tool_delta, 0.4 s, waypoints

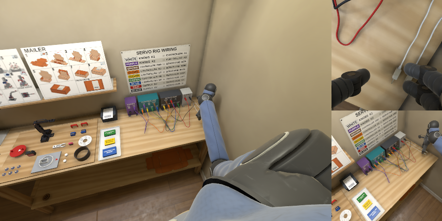R 289 849 783, -1 100 1, 78 0 62, 52, tips 0 -38 177, 15 36 178, -15 37 178. Base. Head -34 45. Camera 944, 0 71 70, 100 0 0

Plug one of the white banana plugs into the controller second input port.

R471497513500499542501t500500500i500500500m500500500 B500500500 E501500
